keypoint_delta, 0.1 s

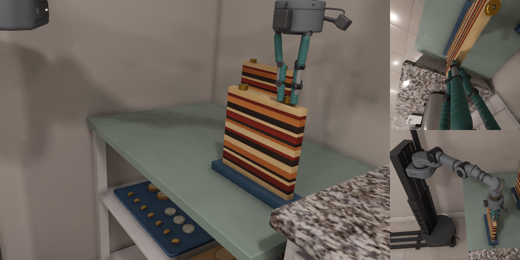R 221 177 750, 3 100 -2, -25 2 97, 23. Base. Camera 442, 2 34 94, 100 -5 0

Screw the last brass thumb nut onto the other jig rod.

R500500501500500507503500495 B500500500
